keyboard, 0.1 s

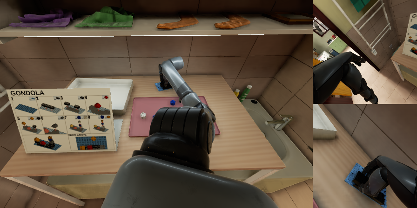R 56 540 762, -1 100 0, -34 0 94, 26, tips 16 25 123, 25 67 125, 6 67 124, -13 42 57. L -507 246 -32, 0 100 0, 96 0 -27, 96, tips 17 13 122, 29 -106 123, 6 -107 125, -18 -107 121. Base. Head -75 45. Camera 594, 0 70 71, 100 0 0

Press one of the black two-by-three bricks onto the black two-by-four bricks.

R> f1 i1 e1 x15
